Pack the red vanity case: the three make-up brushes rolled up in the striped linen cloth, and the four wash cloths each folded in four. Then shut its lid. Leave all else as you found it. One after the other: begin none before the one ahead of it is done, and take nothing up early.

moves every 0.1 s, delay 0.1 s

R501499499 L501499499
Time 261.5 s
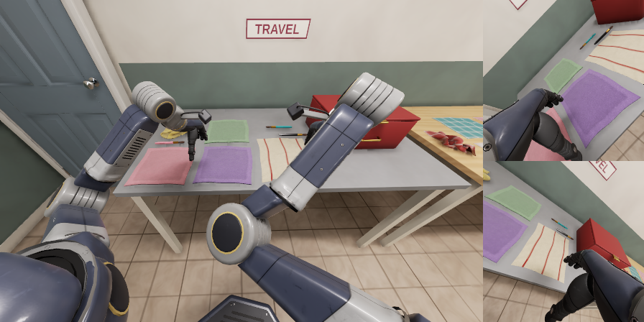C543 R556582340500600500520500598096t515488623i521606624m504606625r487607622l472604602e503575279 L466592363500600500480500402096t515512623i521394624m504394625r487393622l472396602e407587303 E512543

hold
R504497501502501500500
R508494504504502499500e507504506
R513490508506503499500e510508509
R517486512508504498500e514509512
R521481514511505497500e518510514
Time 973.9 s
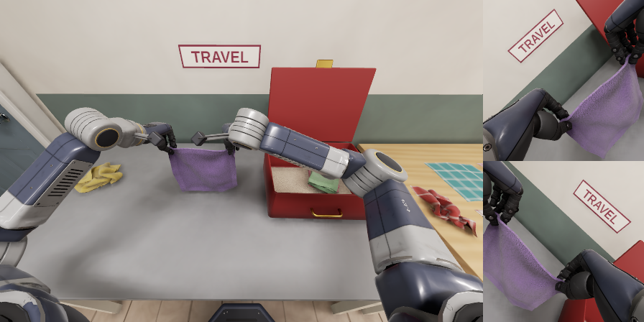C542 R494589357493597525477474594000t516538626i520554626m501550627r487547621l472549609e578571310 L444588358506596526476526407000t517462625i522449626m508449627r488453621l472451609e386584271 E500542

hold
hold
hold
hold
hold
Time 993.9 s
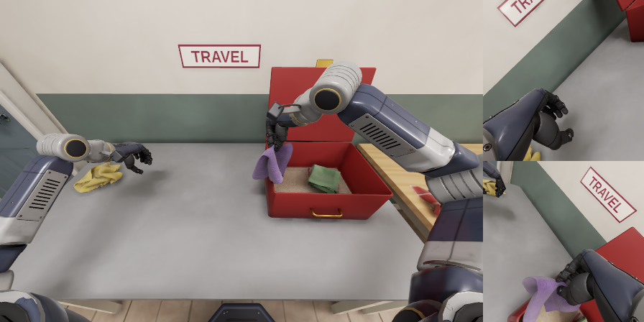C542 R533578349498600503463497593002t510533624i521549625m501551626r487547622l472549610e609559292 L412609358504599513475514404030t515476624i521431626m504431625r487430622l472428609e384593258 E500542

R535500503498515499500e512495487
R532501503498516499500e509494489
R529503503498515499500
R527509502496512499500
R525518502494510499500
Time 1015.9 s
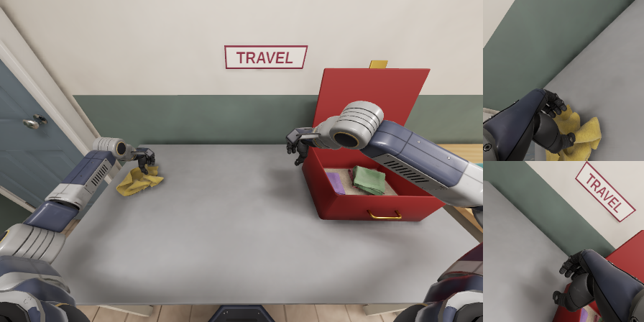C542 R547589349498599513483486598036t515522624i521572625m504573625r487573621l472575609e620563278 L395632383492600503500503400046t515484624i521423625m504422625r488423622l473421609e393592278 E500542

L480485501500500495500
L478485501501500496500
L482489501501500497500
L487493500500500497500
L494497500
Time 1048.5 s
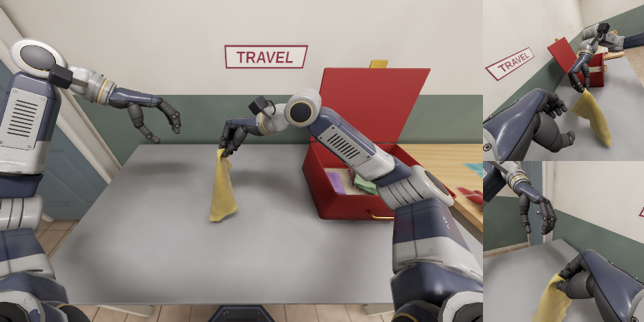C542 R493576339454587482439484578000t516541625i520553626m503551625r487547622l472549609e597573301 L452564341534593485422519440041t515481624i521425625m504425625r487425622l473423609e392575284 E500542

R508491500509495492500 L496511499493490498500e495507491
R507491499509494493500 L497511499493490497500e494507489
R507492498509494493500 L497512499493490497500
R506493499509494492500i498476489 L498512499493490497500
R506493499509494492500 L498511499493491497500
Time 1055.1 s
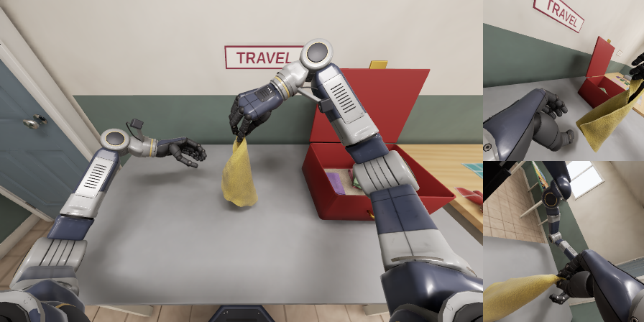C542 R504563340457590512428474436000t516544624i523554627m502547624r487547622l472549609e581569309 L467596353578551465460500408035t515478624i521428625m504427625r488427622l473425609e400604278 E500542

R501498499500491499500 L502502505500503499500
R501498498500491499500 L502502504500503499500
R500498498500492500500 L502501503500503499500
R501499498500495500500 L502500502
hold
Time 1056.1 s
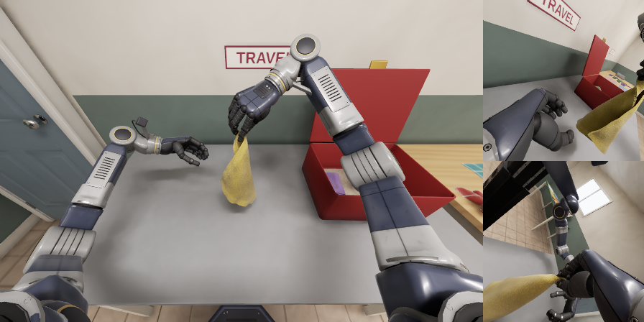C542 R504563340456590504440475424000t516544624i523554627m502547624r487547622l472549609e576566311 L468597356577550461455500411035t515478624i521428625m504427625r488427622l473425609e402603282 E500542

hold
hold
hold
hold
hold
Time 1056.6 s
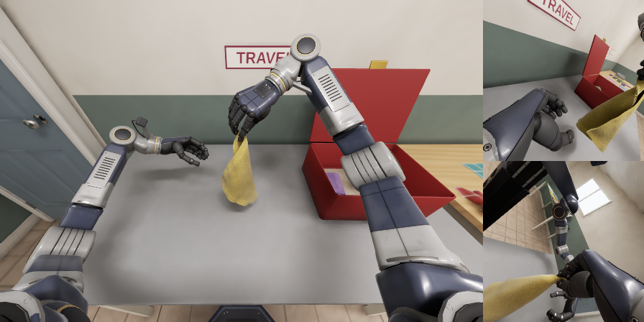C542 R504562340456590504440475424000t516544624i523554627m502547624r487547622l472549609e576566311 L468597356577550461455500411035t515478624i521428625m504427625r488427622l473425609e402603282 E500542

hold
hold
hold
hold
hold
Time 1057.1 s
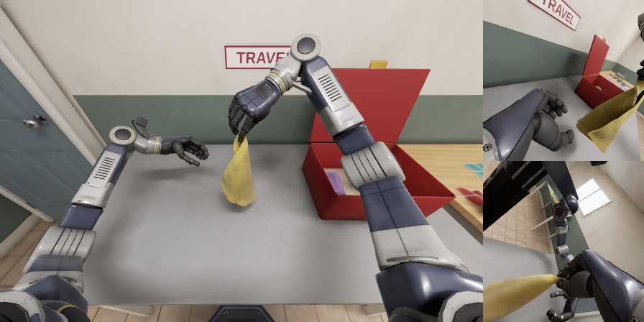C542 R504562340456590504440475424000t516544624i523554627m502547624r487547622l472549609e576566311 L468597356577550461455500411035t515478624i521428625m504427625r488427622l473425609e402603282 E500542

hold
hold
hold
hold
hold
hold
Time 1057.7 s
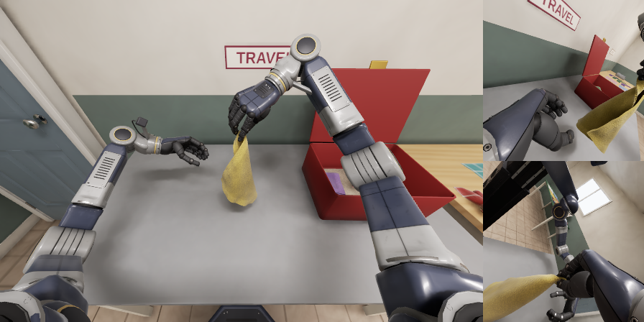C542 R504563340456590504440475424000t516544624i523554627m502547624r487547622l472549609e576566311 L468597356577550461455500411035t515478624i521428625m504427625r488427622l473425609e402603282 E500542

hold
hold
hold
hold
hold
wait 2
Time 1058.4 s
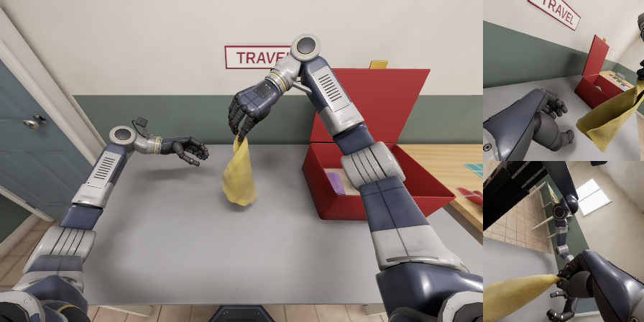C542 R504563340456590504440475424000t516544624i523554627m502547624r487547622l472549609e576566311 L468597356577550461455500411035t515478624i521428625m504427625r488427622l473425609e402603282 E500542

hold
hold
hold
hold
hold
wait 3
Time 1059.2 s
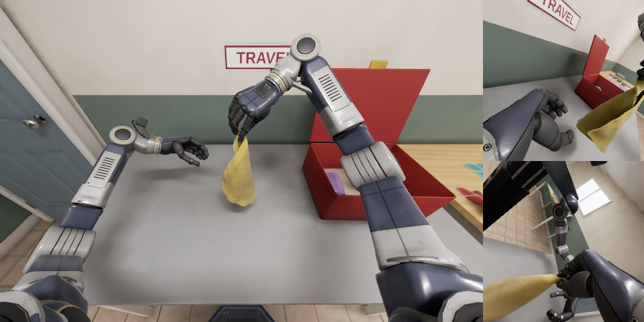C542 R504563340456590504440475424000t516544624i523554627m502547624r487547622l472549609e576566311 L468597356577550461455500411035t515478624i521428625m504427625r488427622l473425609e402603282 E500542

hold
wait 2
L504500499500503499500
L508500499500506499500e504494510
Re501498500 L512501499499508499500
L515502498499509499500
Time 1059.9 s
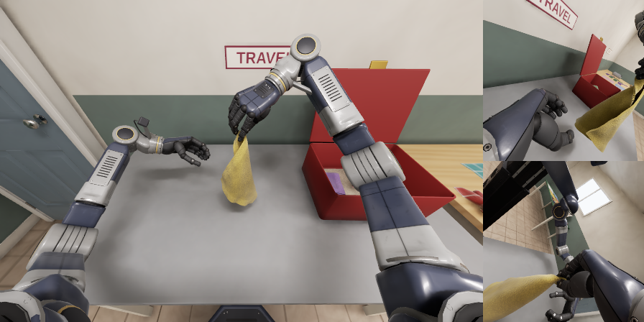C542 R504562340456590504440475424000t516544624i523554627m502547624r487547622l472549609e576566311 L470597355575549456449500414035t515478624i521428625m504427625r488427622l473425609e404601285 E500542

L515501497499510499500
L514501496499510499500
L514502495499510498500
L513503495499511498500
R500500498 L512503494499511499500
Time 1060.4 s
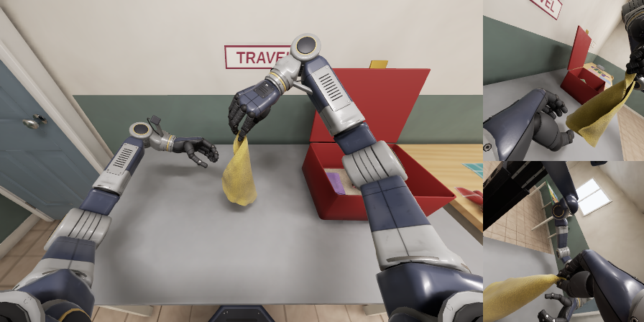C542 R504562340456590505440475424000t516544624i523554627m502547624r487547622l472549609e576565311 L478599353567545441434500425035t515478624i521428625m504427625r488427622l473425609e411598293 E500542

L512503494499510499500
L511503494499510499500
L510503493499510499500
L509503492499508499500
L508503491500506499500
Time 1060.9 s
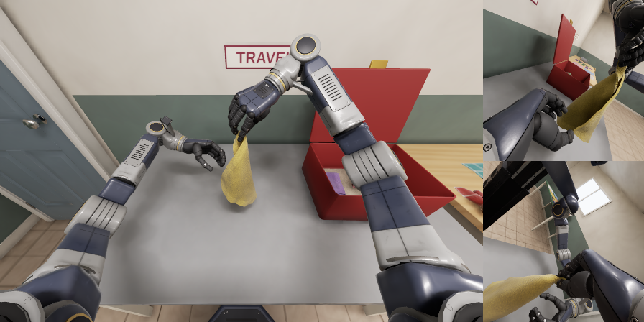C542 R504563340456590505440475424000t516544624i523554627m502547624r487547622l472549609e576566311 L483601350554543428420500440035t515478624i521428625m504427625r488427622l473425609e417596298 E500542

L507504490500504499500
L507504489
L506504488499502500500e498504497
L505505487499502500500
L505505486500502500500
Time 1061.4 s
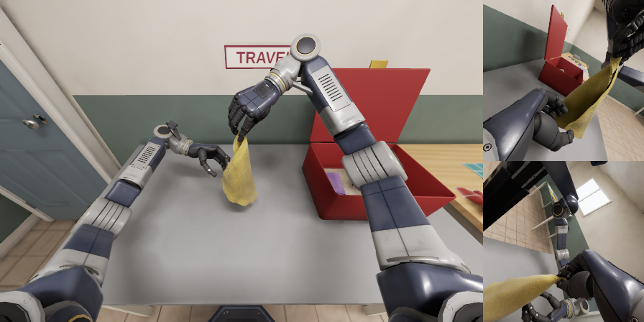C542 R504562340456590504440475424000t516544624i523554627m502547624r487547622l472549609e576565311 L486603344550541424416500445035t515478624i521428625m504427625r488427622l473425609e417599297 E500542

L505505486500502500500
L504504489500502500500
L502502492
L501501495
hold
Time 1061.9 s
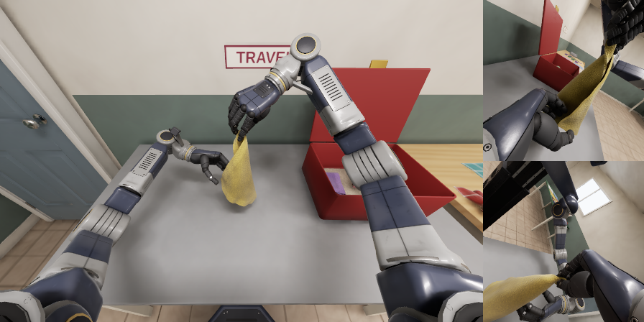C542 R504562340456590504440475424000t516544624i523554627m502547624r487547622l472549609e576565311 L488606339548541422415500447035t515478624i521428625m504427625r488427622l473425609e417603294 E500542

hold
hold
hold
hold
hold
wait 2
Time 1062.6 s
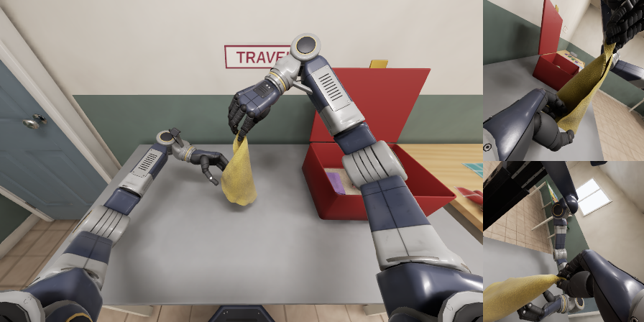C542 R504562340456590504440475424000t516544624i523554627m502547624r487547622l472549609e576565311 L488606339548541422415500447035t515478624i521428625m504427625r488427622l473425609e417603294 E500542

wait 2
L501500498t500495500i500504500m500505500r500505500l500505500
L501500497
Lm500505500r500505500l500505500
Lt500496500i500504500m500505500r500505500l500505500
Lt500497500m500505500r500505500l500505500
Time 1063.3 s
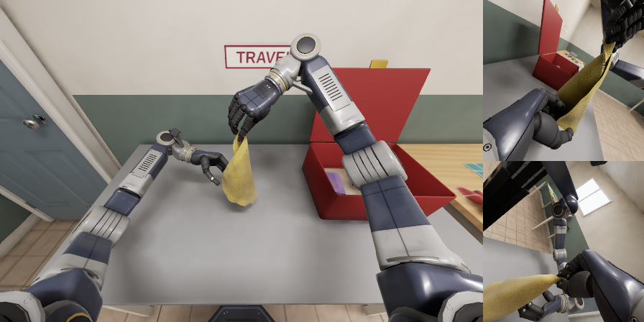C542 R504562340456590504440475424000t516544624i523554627m502547624r487547622l472549609e576565311 L488606339548541423415500447026t515474624i521432625m504432625r488432622l472430609e416603294 E500542

Lt500497500i500504500m500505500r500505500l500505500
Lt500497500i500504500m500505500r500505500l500505500
Lt500496500m500505500r500505500l500505500
Li500504500m500505500r500505500l500505500
Lt500496500i500504500m500506500r500505500l500505500
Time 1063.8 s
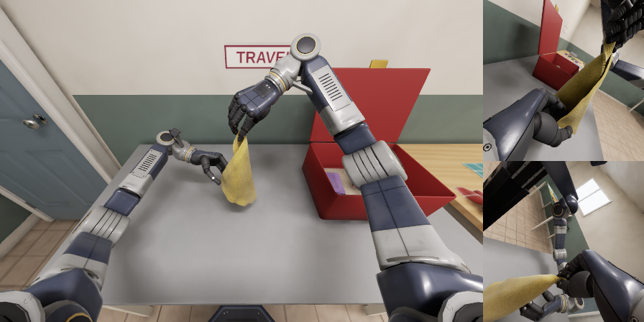C542 R504562340456590504440475424000t516544624i523554627m502547624r487547622l472549609e576565311 L488606338548541422415500447014t515469624i521438625m504440626r488440622l472438609e416603294 E500542

Lt500496500i500504500m500505500r500505500l500505500
Lt500496500i500504500m500506499r500505500l500505500
Lt500496500i500504500m500506499r500505500l500505500
Lt500496500i500504500m500505500r500505500l500505500
Lt500496500i500504500m500504500r500506500l500505500
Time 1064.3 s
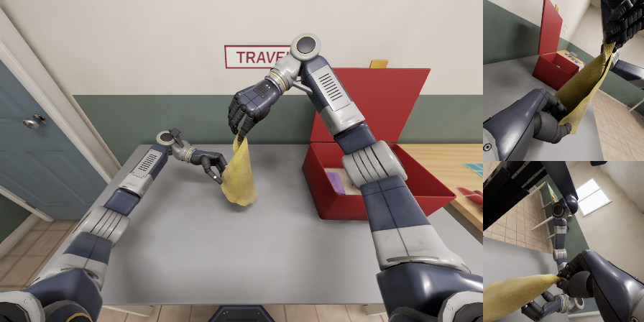C542 R504562340456590504440475424000t516544624i523554627m502547624r487547622l472549609e576565311 L488606339548541422415500447003t515464624i521443625m504448625r487447622l472445609e416603294 E500542

Lt500495500i500505500m500505500l501505500
Lt500494500i500505500
Lt500492499i500506499
Lt500496499i500507499
Lt500488496m501505498
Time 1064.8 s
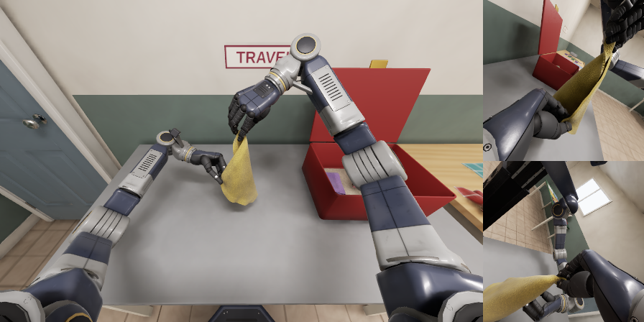C542 R504562340456590504440475424000t516544624i523554627m502547624r487547622l472549609e576565311 L488606339548541422415500447000t516463626i521447626m504451627r487453622l473451609e416603294 E500542

Lt502474490i498513495m501508496
Lt504462481i498518491m501511493
Lt504459479i498519490
Li499520490
hold
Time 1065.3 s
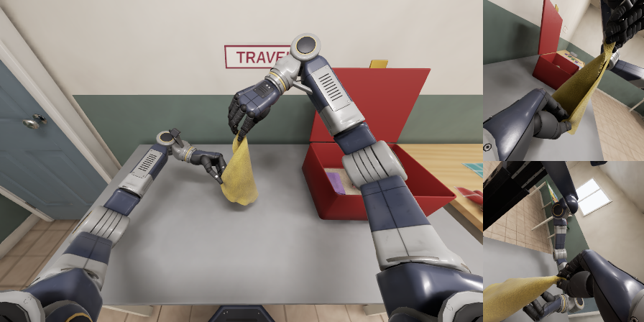C542 R504562340456590504440475424000t516544624i523554627m502547624r487547622l472549609e576565311 L488606339548541422415500447000t515461625i520448626m506450627r487453622l473451609e416603294 E500542

Lm499513493
hold
hold
hold
hold
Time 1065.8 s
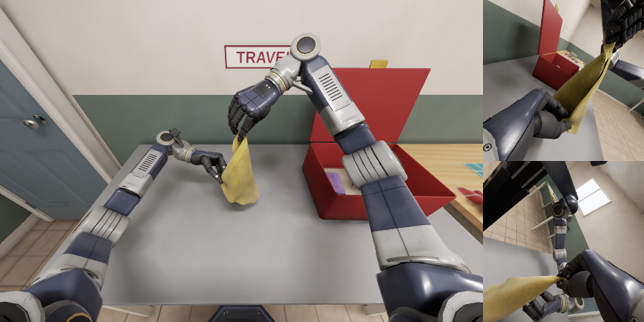C542 R504562340456590504440475424000t516544624i523554627m502547624r487547622l472549609e576565311 L488606339548541423415500447000t516461625i521447626m505451627r487453622l473451609e416603294 E500542

hold
hold
hold
hold
hold
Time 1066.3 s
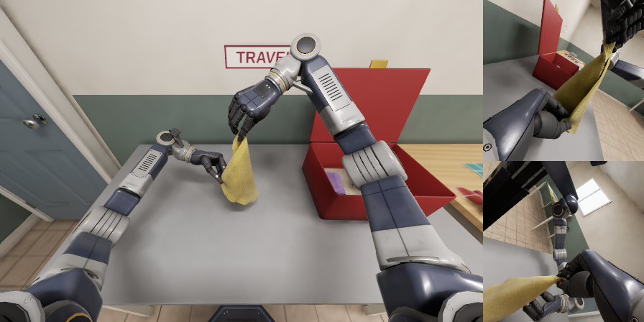C542 R504562340456590504440475424000t516544624i523554627m502547624r487547622l472549609e576565311 L488606339548541423415500447000t516461625i521447626m505451627r487453622l473451609e416603294 E500542

hold
hold
hold
hold
hold
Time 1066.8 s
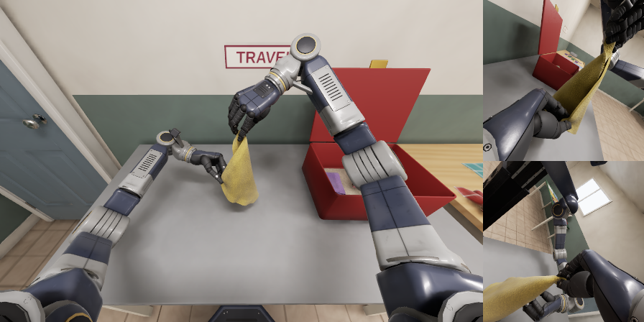C542 R504562340456590504440475424000t516544624i523554627m502547624r487547622l472549609e576565311 L488606339548541423415500447000t516461625i521447626m505451627r487453622l473451609e416603294 E500542

hold
hold
hold
hold
hold
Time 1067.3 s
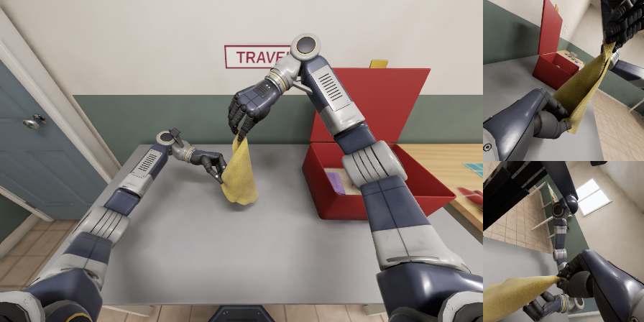C542 R504562340456590504440475424000t516544624i523554627m502547624r487547622l472549609e576565311 L488606339548541423415500447000t516461625i521447626m505451627r487453622l473451609e416603294 E500542

hold
hold
hold
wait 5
R502499499500503500500 L499498499501499500500
R503499499499507500500 L498497498503498501500
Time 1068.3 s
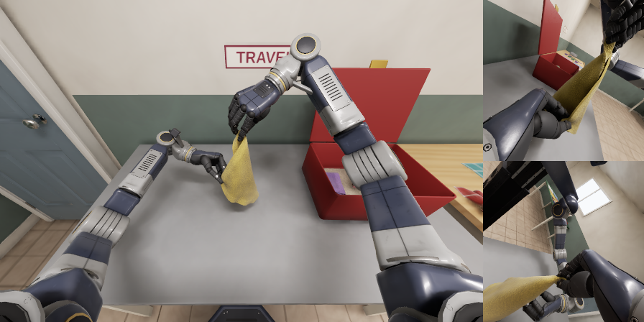C542 R504562340456590505440475424000t516544624i523554627m502547624r487547622l472549609e577566310 L488606339548541423415500447000t516461625i521447626m505451627r487453622l473451609e416603294 E500542

R505499498499510500500 L497495498504497502500
R506500499499513499500 L497494499505496503500
R506500499498514499500e517503494 L496494499506495503500
R505499499498514500500 L496494499506495503500
R505500500499514499500 L496495499506495503500
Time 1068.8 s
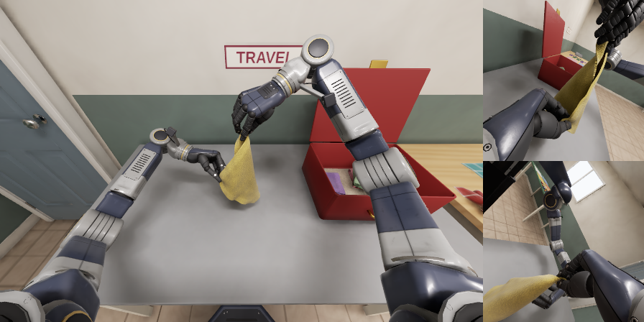C542 R506563340459591512424474441000t516544624i523554627m502547624r487547622l472549609e586569307 L486604339552550431419502441000t516461625i521447626m505451627r487453622l473451609e412603290 E500542

R506501500499514499500 L497495499506495502500
R506500500499514499500 L497494499505496502500
R506500500499514500500 L497494499505496503500
R506501500498513500500 L497493499506495503500
R507501500497513500500e513499493 L497493500507495503500
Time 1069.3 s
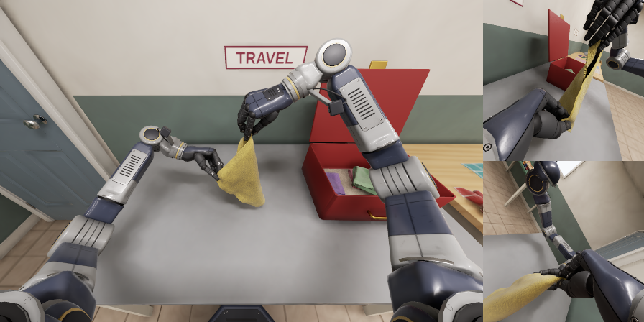C542 R510563341465591520411473464000t516544624i523554627m502547624r487547622l472549609e593572303 L484602339554560441424504435000t516461625i521447626m505451627r487453622l473451609e408603287 E500542

R507501500497514499500 L498494500506495504500e492496497
R507501500498514500500 L498494500506495504500e491494496
R506502501498514500500 L498493499506495504500
R507504501497514500500 L498493500506495504500
R507505501497513500500 L498493500506495504500
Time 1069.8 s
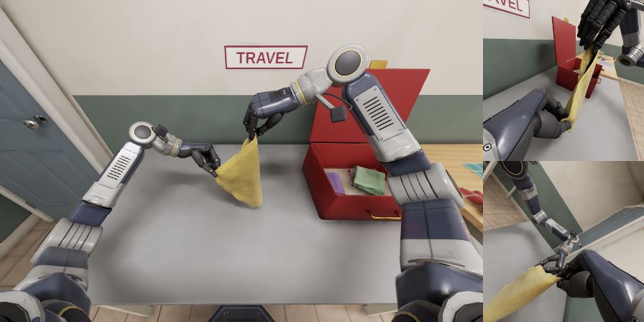C542 R513565343471593524404473490000t516545624i523554627m502547624r487547622l472549609e601571299 L483598341555570454431507428000t516460625i521447626m505451627r487453622l473451609e403601285 E500542

R507504501497513500500 L498494500506495504500
R507504501497514500500 L498494501507495504500
R507505501497514500500 L499493501507495504500
R507505501497514500500e510497492 L499493501506494504500
R507506501497514500500e511495491 L499494500506494504500
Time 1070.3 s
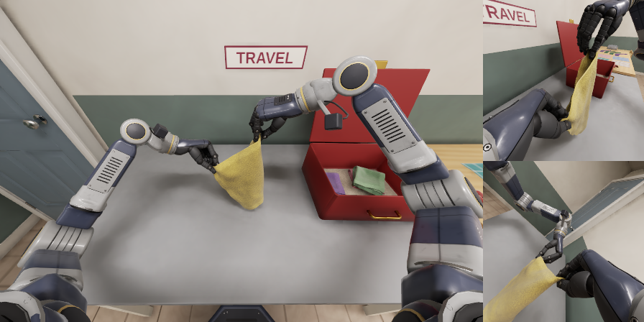C542 R518568344477594524405473517000t516545624i523554627m502547624r487547622l472549609e606571294 L482595342553579469438511423000t516460625i521447626m505451627r487453622l473451609e400599283 E500542

R506506501498513500500 L499494500506495505500
R506505501498513501500 L499494501506494505500
R506506501498514501500 L499495501506494505500
R506507501498514501500 L499495501506494506500
R505507501498514501500 L499494501505494506500
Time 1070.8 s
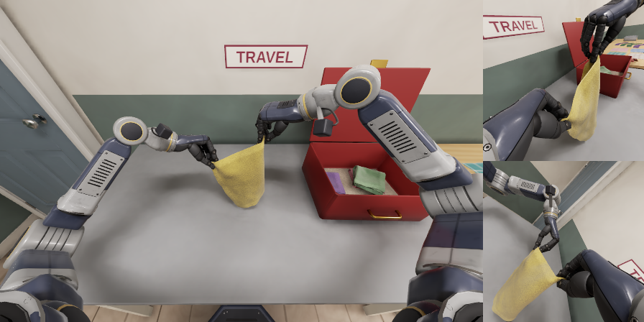C542 R521571345483595525413473542000t516545624i523554627m502547624r487547622l472549609e611569290 L481592344548587484445515418000t516460625i521447626m505451627r487453622l473451609e398595283 E500542

R505508501498514502500 L499494501505493506500
R506509501498514502500 L500495501506493506500
R506509502498514501500e505496495 L500495501506494506500e497487502
R505509502498513501500e504494496 L500495501505494506500e496486502
R505509501498513501500 L499496501505493506500
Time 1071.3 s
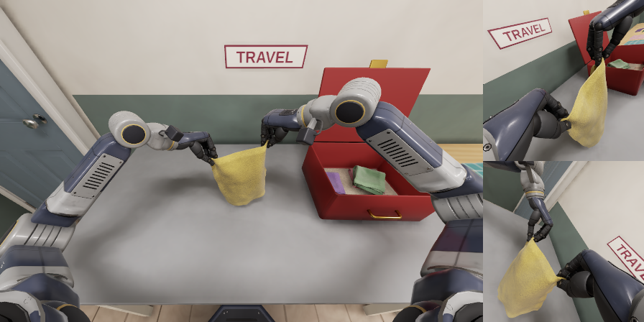C542 R524576347487596525428473565000t516545624i523554627m502547624r487547622l472549609e614568287 L480590346538592499454518413000t516460625i521447626m505451627r487453622l473451609e395589283 E500542

R505509501498514502500 L500497501506493507500
R504509501499514502500 L501498501506494507500
R504509501499514502500 L501498502505493507500
R504509501499514502500 L501498502504492507500
R504510501499514502500 L501498501504492507500
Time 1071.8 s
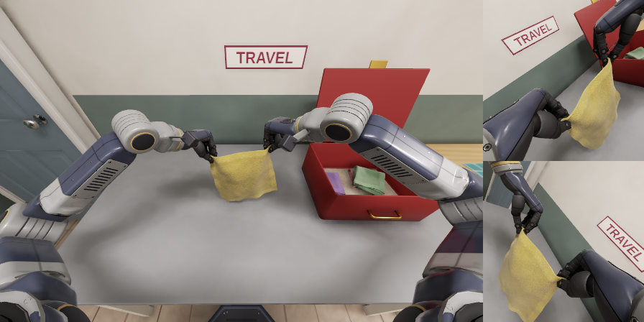C542 R527582348490596525449473582000t516545624i523554627m502547624r487547622l472549609e614568286 L480589348525596513464522409000t516460625i521447626m505451627r487453622l473451609e396582287 E500542

R504510501499514502500e497497503 L501499501504492507500
R504510501499514501500 L501499502505492507500
R504510501499513502500 L501499501505493507500
R503508501499511502500 L501499501503494506500
R501505500499507501500 L501499501502496504500
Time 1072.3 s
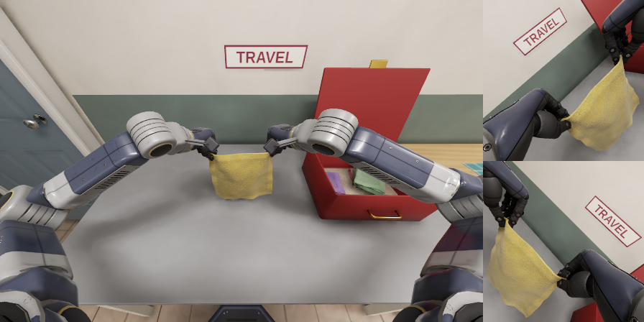C542 R529587349493596526470473592000t516545624i523554627m502547624r487547622l472549609e613567288 L480589349511597523473525407000t516460625i521447626m505451627r487453622l473451609e398577291 E500542

R500502499500504500500 L501499500501498502500
hold
R500499499500500500500
hold
hold
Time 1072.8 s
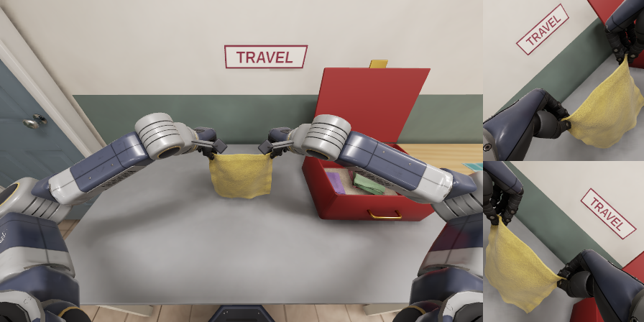C542 R530588349494597525477474594000t516545624i523554627m502547624r487547622l472549609e612567289 L480588350507597525476525406000t515460625i521447626m505451627r487453622l473451609e399574293 E500542

hold
hold
hold
hold
R499500498
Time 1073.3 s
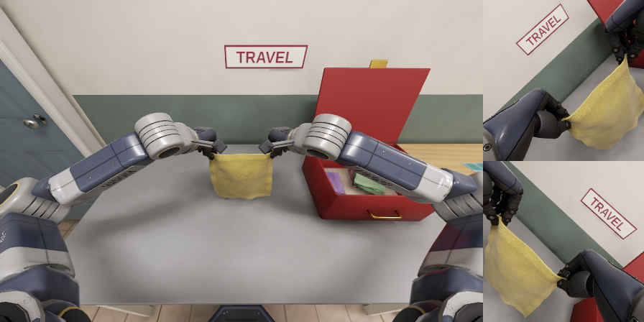C542 R530588350494597525477474594000t516545624i523554627m502547624r487547622l472549609e612567289 L480588350507597525476525406000t515460625i521447626m505451627r487453622l473451609e399575293 E500542

hold
hold
hold
hold
hold
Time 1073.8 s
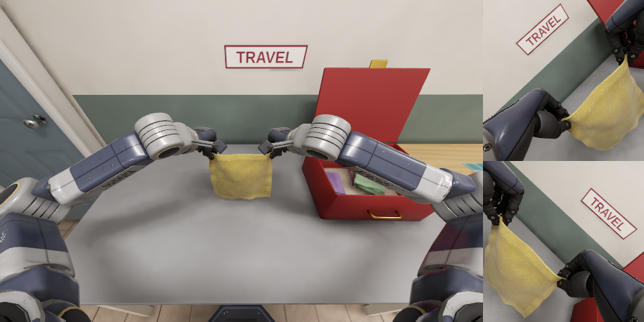C542 R529588349494597525477474594000t516545624i523554627m502547624r487547622l472549609e612567289 L480588350507597525476525406000t516460625i521447626m505451627r487453622l473451609e399575293 E500542

hold
hold
hold
hold
hold
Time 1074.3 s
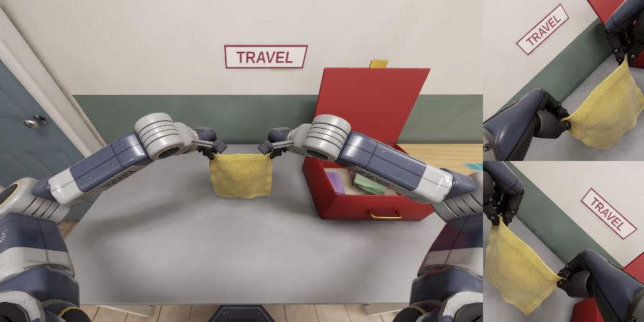C542 R529588349494597525477474594000t516545624i523554627m502547624r487547622l472549609e612567289 L480588350507597525476525406000t515460625i521447626m505451627r487453622l473451609e399575293 E500542

hold
hold
hold
hold
hold
hold
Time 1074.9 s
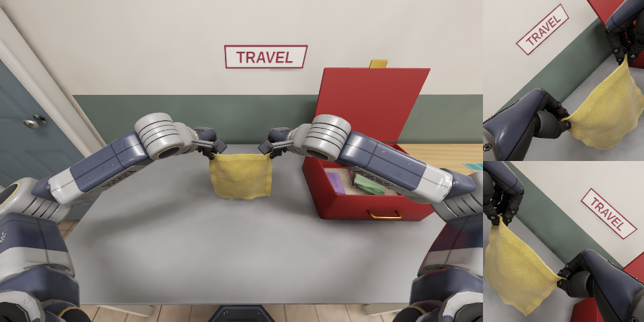C542 R529588349494597525477474594000t516545624i523554627m502547624r487547622l472549609e612567289 L480588350507597525476525406000t516460625i521447626m505451627r487453622l473451609e399575293 E500542

hold
hold
hold
hold
hold
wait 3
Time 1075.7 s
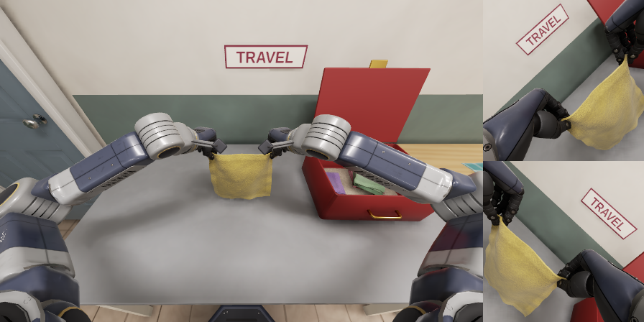C542 R529588349494597525477474594000t516545624i523554627m502547624r487547622l472549609e612567289 L480588350507597525476525406000t515460625i521447626m505451627r487453622l473451609e399575293 E500542

hold
hold
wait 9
R500498500 L500498499
R500496501 L500497500
R500494502 L499495502
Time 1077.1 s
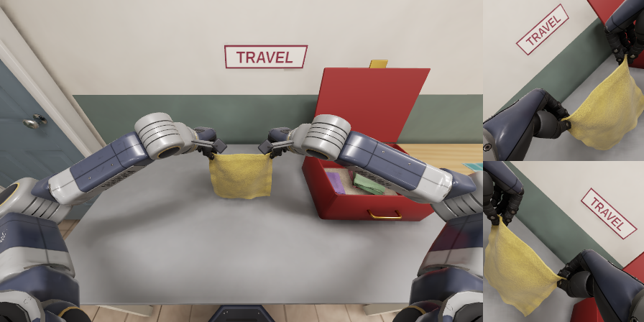C542 R529588350494597525477474594000t516545624i523554627m502547624r487547622l472549609e612567289 L480588350507597525476525406000t515460625i521447626m505451627r487453622l473451609e399574293 E500542

R501493503 L499493503
R501493503 L500493502e502493502
R500493503 L500493502501500500500e501492501
R500492503 L499492503
R501492503 L499493503
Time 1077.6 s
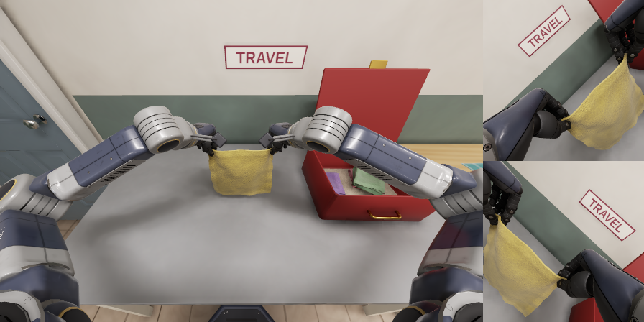C542 R529585352494597525477474594000t516545624i523554627m502547624r487547622l472549609e611565290 L480585352506597525476526406000t516460625i521447626m505451627r487453622l473451609e400572293 E500542

R501492503 L499493503
R500493503 L499493502
R500495502 L500494501
R501496501 L500496501
hold
